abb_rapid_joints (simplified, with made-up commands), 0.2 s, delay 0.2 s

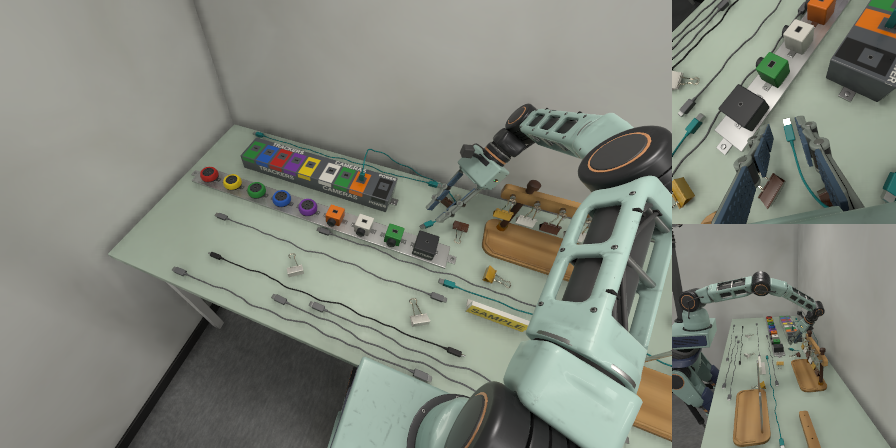R joints 16 72 33 57 -6 81 48, 566 98 72, -42 40 -82, 69 73 1, 35. Torso joints 358. Base. Camera -13 163 724, 53 22 -82, 38 -92 0
MoveAbsJ [16.1,72.5,32.8,56.9,-6.4,80.7,48.0], v10, fine, tool0;
g_MoveTo 35.0;
Set_torso [358.4];
Set_base [0.0,0.0,0.0];

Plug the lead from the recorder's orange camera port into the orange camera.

MoveAbsJ [15.1,74.7,32.1,54.6,-6.7,80.7,47.7], v80, fine, tool0;
g_MoveTo 23.8;
